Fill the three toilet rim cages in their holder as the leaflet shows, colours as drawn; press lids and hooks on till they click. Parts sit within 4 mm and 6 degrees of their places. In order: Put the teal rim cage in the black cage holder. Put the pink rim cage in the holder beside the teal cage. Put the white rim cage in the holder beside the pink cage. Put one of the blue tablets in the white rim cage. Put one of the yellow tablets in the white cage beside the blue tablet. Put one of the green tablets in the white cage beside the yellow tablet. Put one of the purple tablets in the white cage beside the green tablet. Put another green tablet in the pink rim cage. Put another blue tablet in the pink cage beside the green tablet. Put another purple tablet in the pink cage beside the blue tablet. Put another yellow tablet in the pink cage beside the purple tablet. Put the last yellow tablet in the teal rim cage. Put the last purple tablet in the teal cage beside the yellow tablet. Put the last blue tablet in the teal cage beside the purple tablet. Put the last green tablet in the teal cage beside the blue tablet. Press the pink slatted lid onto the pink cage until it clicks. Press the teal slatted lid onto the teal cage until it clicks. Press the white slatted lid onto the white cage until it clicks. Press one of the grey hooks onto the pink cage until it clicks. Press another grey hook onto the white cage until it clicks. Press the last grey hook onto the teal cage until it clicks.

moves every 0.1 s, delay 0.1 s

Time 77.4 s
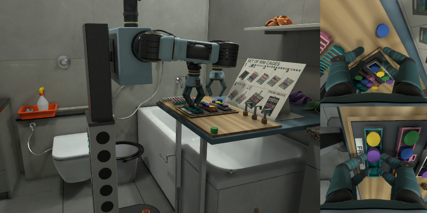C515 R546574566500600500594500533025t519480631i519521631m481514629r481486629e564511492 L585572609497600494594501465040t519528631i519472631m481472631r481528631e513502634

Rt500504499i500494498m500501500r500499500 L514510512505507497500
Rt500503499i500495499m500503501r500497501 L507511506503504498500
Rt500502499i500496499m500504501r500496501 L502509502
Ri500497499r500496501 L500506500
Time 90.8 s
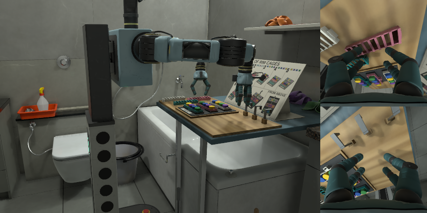C515 R600565533499600500477500403044t519470631i519530631m481530631r481470631e562506466 L565575628497596474599500489049t518533631i519468631m481467631r481532631e493502654

R541496486499553499500 L498500501508536497500
R538496487500550499500 L498500502508536496500
R534496488500545499500 L497500501507536495500e504495497
R526499490500535499500 L497500501507535494500
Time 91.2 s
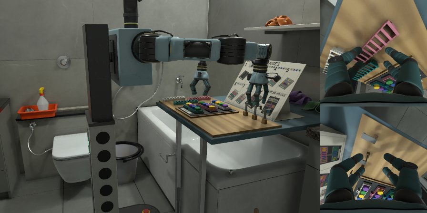C515 R615564528499600500424499435044t519470631i519530631m481530631r481470631e563506471 L564575629492599486585500448050t518533631i519467631m481467631r481533631e496501652

R517503493500525499500 L497500501506535494500
R509506496499514499500 L497500502505533494500
R503506499 L497500502504530494500
R500504500 L497501501503523495500
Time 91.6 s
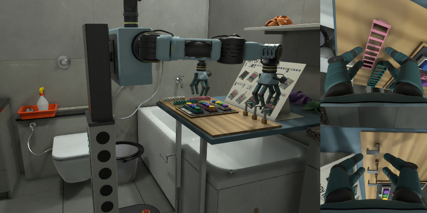C515 R622565525499600500406499465044t519470631i519530631m481530631r481470631e564506475 L564575629495600496557500418050t518533631i519467631m481467631r481533631e495499652

R499503500500500499500 L498502501502516496500
L498502500501509498500
L498503500
L499503500
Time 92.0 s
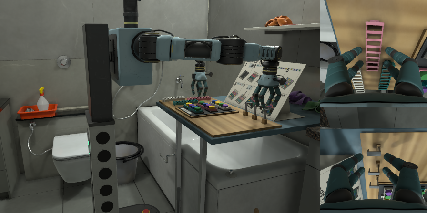C515 R623566525500600500406499466044t519470631i519530631m481530631r481470631e564506476 L563576630500600500536500407050t518533631i519467631m481467631r481533631e493499654

hold
L499501499
hold
hold
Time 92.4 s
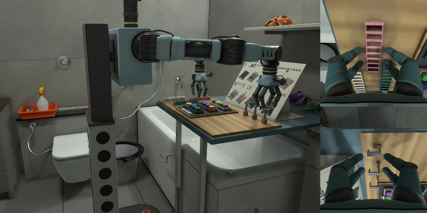C515 R623567525500600500406500466044t519470631i519530631m481530631r481470631e564506476 L563577630500600500535500406050t518533631i519467631m481467631r481533631e493500654

hold
hold
hold
L499500500
R498499500 L499500501
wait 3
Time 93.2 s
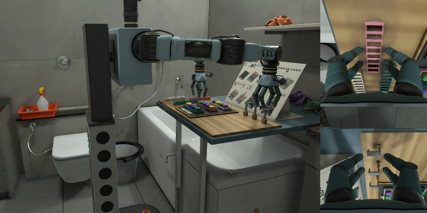C515 R622566526500600500406500466044t519470631i519530631m481530631r481470631e564506476 L563577630500600500536500407050t518533631i519467631m481467631r481533631e493500654

L499506500
L500513500500501500500t500494500i500506500m500506500r500494500
L500516500t500497500i500504500m500504500r500496500
L500514500t500487497i500520496m500520496r500480496
L499509500t500495500i500505500m500505500r500495500
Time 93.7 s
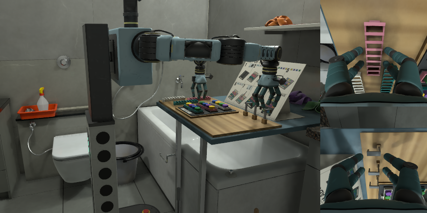C515 R622566525500600500406500466044t519470631i519530631m481530631r481470631e564506476 L563581630499600500535500406043t518529631i519470631m481470631r481530631e494501653

Lt500496501i500500501m500500501r500500501
Lt500490498i500516496m500515496r500484496
L499502500t500478492i500534485m500533486r500466485
L499498501t500471486i500544475m500543476r500457476
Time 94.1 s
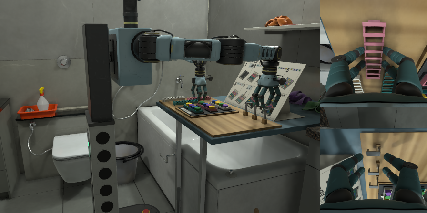C515 R622566525500600500406500466044t519470631i519530631m481530631r481470631e564506476 L564583630500600500535500406036t518526631i519474631m481473631r481526631e495502653

L499493501t500475488i500540478m500540479r500461479
L499482500t500477490i500538481m500538481r500463481
L499473498t500478491i500537481m500537482r500464482
L499476492500495500500i500538480m500538481
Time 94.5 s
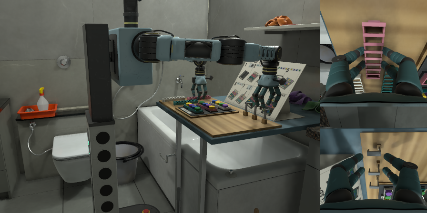C515 R623567526500600500406500466044t519470631i519530631m481530631r481470631e564506476 L564581631500600500535500406032t518524630i519475631m481475630r481524630e494502653

L499484483500488500500e507489495
L500490469500477500500e511491492
L500491457500467500500t500477491i500539480r500463481
L500490447500459500500
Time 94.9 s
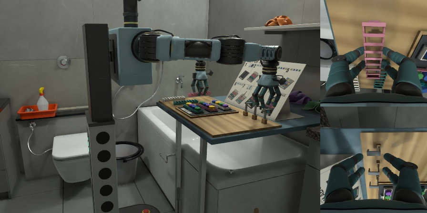C515 R622566526500600500406500466044t519470631i519530631m481530631r481470631e564506476 L564574626500600500546500411032t518524630i519476631m481475630r481524630e495498653

L500488441500454500500
L500488438500452500500
L500488437500451500500
L501488437500451500500e528492470
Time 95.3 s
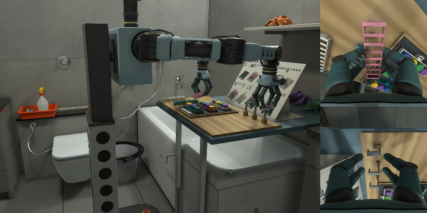C515 R623566525500600500406500466044t519470631i519530631m481530631r481470631e564506476 L564571609500600500580500440032t518524630i519476631m481475630r481524630e502495647

L501488438500451500500e528489466
L500489441499454500500
L499491447499459500500
L499501459499468500500
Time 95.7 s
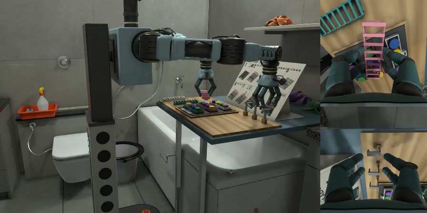C515 R623567525500600500406500466044t519470631i519530631m481530631r481470631e564506476 L565567585500600501600500501032t518524630i519476631m481475630r481524630e511492636

L499511472500477500500
L499519485499487500500
L499520494
L499516499
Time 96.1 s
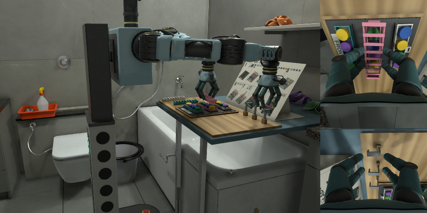C515 R623567525500600500406500466044t519470631i519530631m481530631r481470631e564506476 L565569573499600501595500532032t518524630i519476631m481475630r481524630e516492628

hold
L498503500
hold
hold
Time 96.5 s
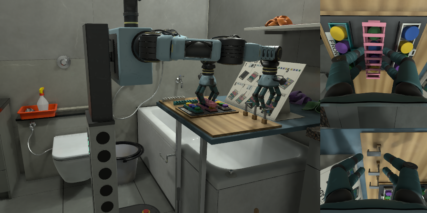C515 R623567525500600500406500466044t519470631i519530631m481530631r481470631e564506476 L565574573500600500594500533032t518524630i519476631m481475630r481524630e517495628

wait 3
L499500501
hold
hold
L499501501500499500500
L500502501
L500505501499499499500
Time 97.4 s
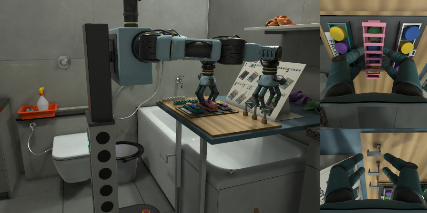C515 R623567525500600500406500466044t519470631i519530631m481530631r481470631e564506476 L565574573500600500594500533032t518524630i519476631m481475630r481524630e517495628

L500507501
L499507501
L499505501
hold
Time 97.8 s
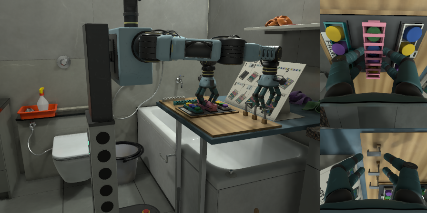C515 R623567525500600500406500466044t519470631i519530631m481530631r481470631e564506476 L565576573500600499594500534032t518524630i519476631m481475630r481524630e517496628

hold
hold
L499503500
L499506500
L499508500
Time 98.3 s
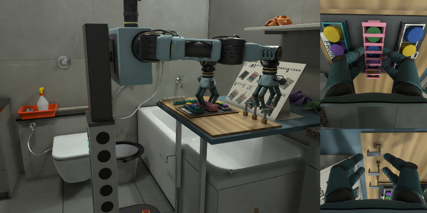C515 R623567525500600500406500466044t519470631i519530631m481530631r481470631e564506476 L565577573500600499594500534032t518524630i519476631m481475630r481524630e517496628

L498509501
L499509501t500477492i500539479m500538480
L499509501
Lt500476490i500538480m500538481
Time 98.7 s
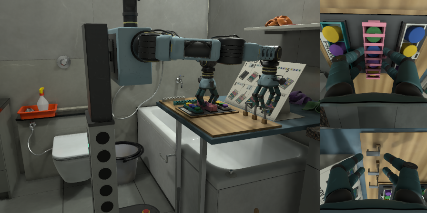C515 R622566525500600500406500466044t519470631i519530631m481530631r481470631e564506476 L565577573501600499594500534032t518524630i519476631m481475630r481524630e517497628

L499508501
hold
Lt500475490i500539480m500538480r500462480
L499506501t500487496i500521493m500521493r500479493
L499503501t500500501i500501500m500501500r500501500
L499501501t500502500i500498500m500498500r500502500
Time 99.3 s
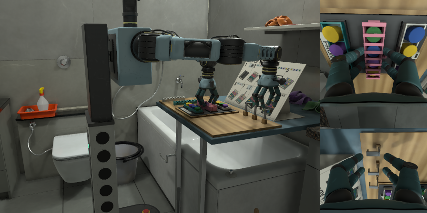C515 R622566525500600500406500466044t519470631i519530631m481530631r481470631e564506476 L565578573501600499594500534033t518524630i519476630m481475630r481524630e517497628

Lt500504500i500496500m500496500r500504500
Lt500506500i500494500m500495500r500507500
Lt500506500i500494500m500495500
L498496500t500504501
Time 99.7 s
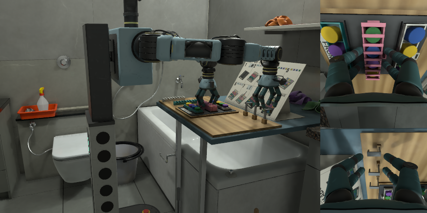C515 R623567525500600500406500466044t519470631i519530631m481530631r481470631e564506476 L565578573500600499594500534043t518530630i519470631m481470630r481529631e517497628

L498491500i500498501m500498501
L497484502500503500500
L494477507500509500500
L489478515500518500500t500501500
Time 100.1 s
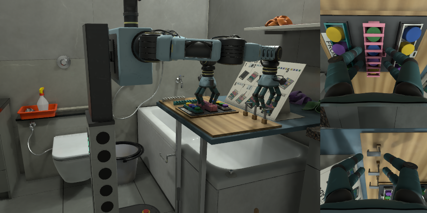C515 R623566525500600500406500466044t519470631i519530631m481530631r481470631e564506475 L565575573500600499594500534049t518532631i519467631m481467631r481532630e517496628

L483486523500529500500
L478495530501538500500
L475499536501544501500
L473500538501547501500
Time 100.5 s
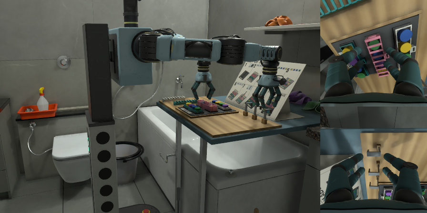C515 R623566525500600500406500466044t519470631i519530631m481530631r481470631e564506476 L561570580501600499600499504050t518533631i519467632m481467631r481532630e511493636

L472501539500549501500e470500531
L472501538500550500500e468498529
L472501538500550500500
L473501537501548500500
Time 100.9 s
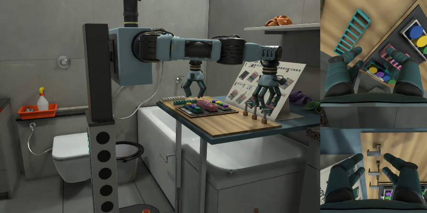C515 R623566525500600500406500466044t519470631i519530631m481530631r481470631e564506476 L550570595500600499582499442050t518533631i519467632m481467631r481532630e501493647

L475501535501545500500
L479504529501537501500
L484509521501528501500
L489514513500518501500
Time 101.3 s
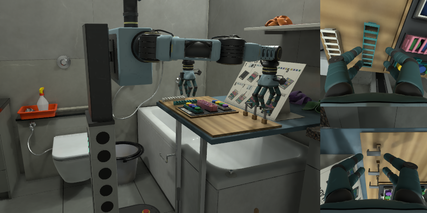C515 R622566526500600500406500466044t519470631i519530631m481530631r481470631e564506476 L543571606501600500547500412050t518533631i519467632m481467631r481532630e489494655

L494516506500509500500
L497514502
L499509500
hold
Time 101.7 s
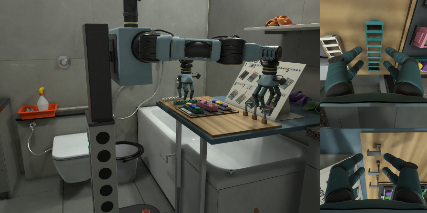C515 R623566526500600500406500466044t519470631i519530631m481530631r481470631e564506476 L541576609500600500533500405050t518533631i519467632m481467631r481532630e486496657

L499502500
hold
L499500500
hold
hold
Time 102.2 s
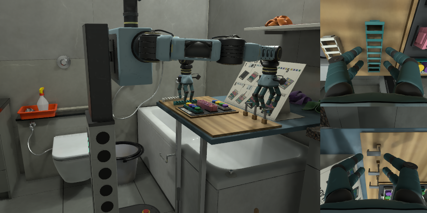C515 R622566525500600500406500466044t519470631i519530631m481530631r481470631e564506476 L541577609500600500533500406050t518533631i519467632m481467631r481532630e487497657

hold
hold
L499500499
hold
hold
L499499499
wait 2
L500507500
L501514500t500494501i500506500m500506500r500495501
L501517500t500497500i500505499m500505499r500496500
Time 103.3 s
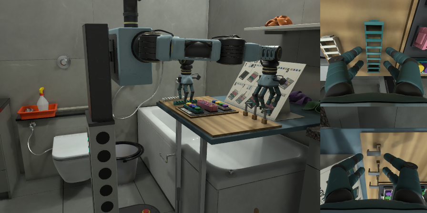C515 R622566525500600500406500466044t519470631i519530631m481530631r481470631e564506476 L541578609500600500533500406050t518533631i519467632m481468631r481532631e487497657

L500514499t500487497i500521495m500520495r500480496
L499509499t500494500i500506500m500505500r500495500
Li500499501m500499501r500501501
Lt500491498i500516496m500516496r500484496
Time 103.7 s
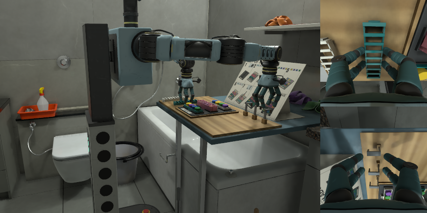C515 R623566526500600500406500466044t519470631i519530631m481530631r481470631e564506476 L541583609500600500533500406035t518526630i519475630m481475630r481526630e489499656

L500501500500499500500t500479492i500534485m500534485r500466486
L500496495500494500500t500472487i500544475m500544475r500457476
L501489488500487500500t500474489i500541478m500541478r500460479e507493496
L501476477500476500500t500476490i500540479m500539479r500462480e512487492
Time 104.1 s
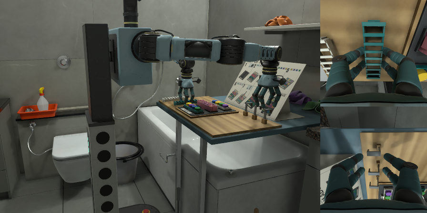C515 R623567526500600500406500466044t519470631i519530631m481530631r481470631e564506476 L542582608500600500537500407032t518524630i519476631m481476631r481524631e489499656

L502466468500467500500t500477491i500538480m500538481r500463481
L503469460500459500500i500538481m500537481r500464482
L504477456500454500500t500478491i500537481
L504485454500452500500
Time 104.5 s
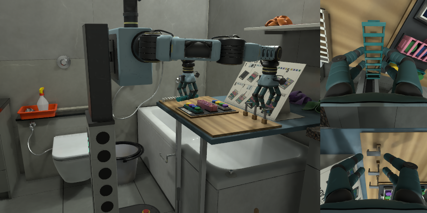C515 R622566525500600500406500466044t519470631i519530631m481530631r481470631e564506476 L543573597500600500570500429032t518524630i519475631m481475631r481524631e494494653

L504488454500451500500
L504488453500450500500e530492471
L504488454500451500500e529492469
L503489456499454500500e525492470
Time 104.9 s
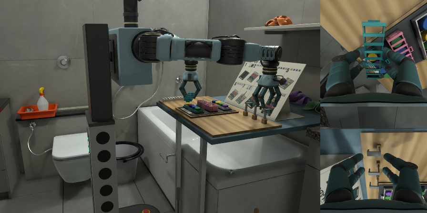C515 R623567525500600500406500466044t519470631i519530631m481530631r481470631e564506476 L545568581500600501598500480032t518524630i519476631m481475631r481524631e504492644

L502492461499458500500
L502501470499467500500
L501511479500477500500
L500519489500487500500
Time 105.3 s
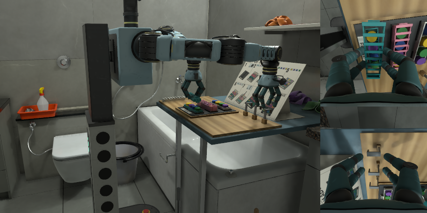C515 R623567525500600500406500466044t519470631i519530631m481530631r481470631e564506476 L546567568500600501597500526032t518524630i519476631m481475631r481524631e512490634

L499520495
L499515499
L498509500
hold
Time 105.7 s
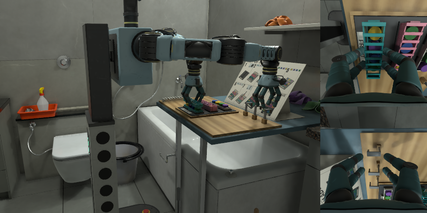C515 R623567525500600500406500466044t519470631i519530631m481530631r481470631e564506476 L546573566499600501594501534032t518524630i519476631m481475631r481524631e515493631

hold
hold
L499501501499500499500
L499503501498500499500
L499506501
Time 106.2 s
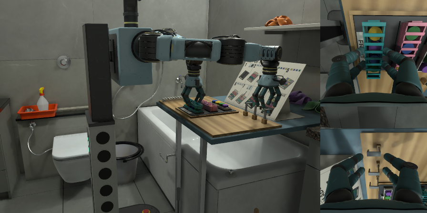C515 R623567525500600500406500466044t519470631i519530631m481530631r481470631e564506476 L546574566500600500594500534032t518524630i519476631m481475631r481524631e515493631

L499507500
L499507500
L499505500
hold
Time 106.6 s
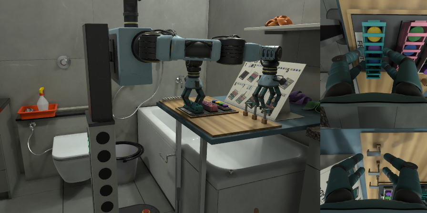C515 R623567525500600500406500466044t519470631i519530631m481530631r481470631e564506476 L546576566500600499594500534032t518524630i519476631m481475631r481524631e515495631

hold
hold
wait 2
L498503500
L498506500
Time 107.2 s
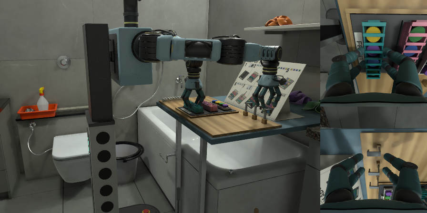C515 R623567525500600500406500466044t519470631i519530631m481530631r481470631e564506476 L546577566500600499594500534032t518524630i519476631m481476631r481524631e515495631

L498508500
L498509500i500538480m500538480r500463481
L499509501t500476491i500539479m500539479r500462480
Lt500474489i500539479m500539479r500460479
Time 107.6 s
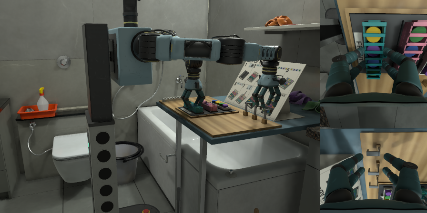C515 R622566525500600500406500466044t519470631i519530631m481530631r481470631e564506476 L546578566501600499594500534032t518525630i519476630m481476630r481524631e515495631

Lt500473489i500540478m500540478r500459478
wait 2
L498505500t500486496i500523492m500523492r500477492
L498502500t500501500i500501500m500501500r500501500
L498501500t500502500i500498500m500498500r500502500
Lt500503500i500496500m500496500r500504500
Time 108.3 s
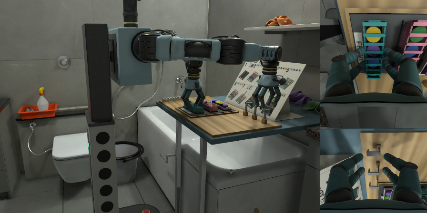C515 R622567525500600500406500466044t519470631i519530631m481530631r481470631e564506476 L546578566500600499594500534035t518526630i519475630m481475630r481526631e515496631

Lt500505500i500493500m500494500r500505500
L499499501t500506501i500493500m500493500r500506500
L499494501t500504501i500495500m500495500r500504500
L498488502500501500500
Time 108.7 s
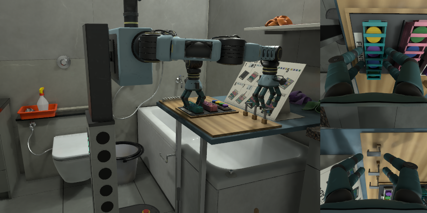C515 R623567525500600500406500466044t519470631i519530631m481530631r481470631e564506476 L546578566500600499594500534047t518532630i519469630m481469630r481531631e515496631

L496481508500506500500m500499501
L493477518500512500500i500499501
L488482534500522500500
L482490548500532500500
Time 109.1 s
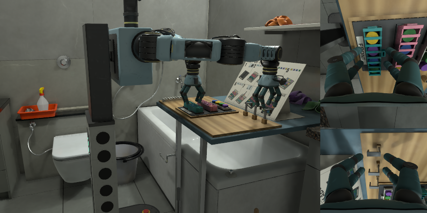C515 R623567525500600500406500466044t519470631i519530631m481530631r481470631e564506476 L545571570500600499597500525050t518533631i519467631m481467631r481533631e513493634

L478497560501539501500
L476500567501544500500e450500543
L475501570501546500500e443500541
L474501570501547500500
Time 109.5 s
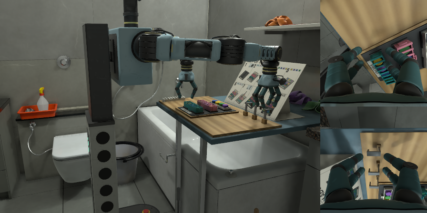C515 R623566525500600500406500466044t519470631i519530631m481530631r481470631e564506476 L539570587500600499599500486050t518533631i519467631m481467631r481533631e499492649

L474501570501547501500
L475501569501547501500
L476502565501544500500
L479502559501540500500
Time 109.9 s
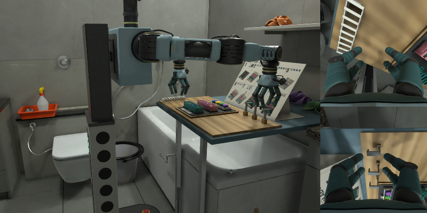C515 R622566526500600500406500466044t519470631i519530631m481530631r481470631e564506476 L530570614500600499572499430050t518533631i519467631m481467631r481533631e476494661

L483508546501531500500
L487513533501522500500
L492516518501512500500
L496515508
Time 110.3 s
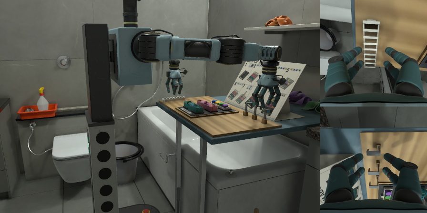C515 R622566526500600500406500466044t519470631i519530631m481530631r481470631e564506476 L525573630500600499543499410050t518533631i519467631m481467631r481533631e459499664

L499511502
L499507500
L499503499501500500500
hold
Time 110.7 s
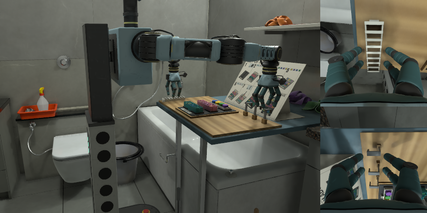C515 R622566526500600500406500466044t519470631i519530631m481530631r481470631e564506476 L524577631500600499541499409050t518533631i519467631m481467631r481533631e459500664

hold
L501503500
L502507501
L501511501500501500500
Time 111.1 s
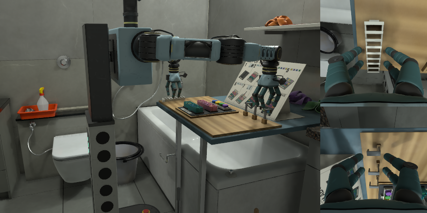C515 R622566526500600500406500466044t519470631i519530631m481530631r481470631e564506476 L525578631500600500541500409050t518533631i519467631m481467631r481533631e459500664

L500514501t500494501i500506500m500506500r500494501
L499513500t500497500i500505499m500505499r500496500
L499510500t500487497i500521495m500521495r500480496
L499505499t500495500i500505500m500505500r500495500
